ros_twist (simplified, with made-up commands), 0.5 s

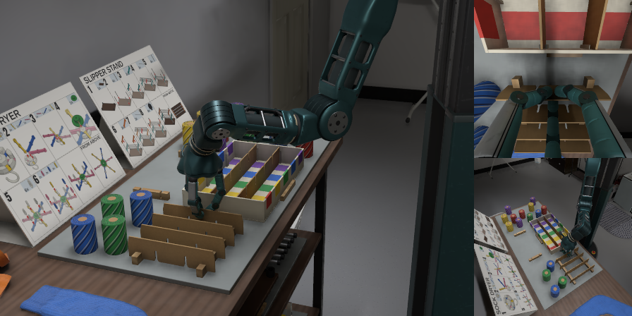R 474 123 61, 0 0 -100, -66 75 0, 7, tips 0 -10 153, 11 6 153, -11 7 153. Base. Camera 341 1418 729, 4 -92 -39, -100 -3 -2

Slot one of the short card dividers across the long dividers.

twist: {linear: {x: 0.000, y: 0.000, z: 0.000}, angular: {x: 0.00, y: 0.00, z: 0.00}}
gripper: {position: 0.004}
thumb: {thumb_x: 0.000, thumb_y: 0.040, thumb_z: -0.025}
index: {index_x: -0.049, index_y: -0.027, index_z: -0.037}
middle: {middle_x: 0.046, middle_y: -0.027, middle_z: -0.035}
cmd_vel: {linear: {x: 0.000, y: 0.000}, angular: {z: 0.000}}
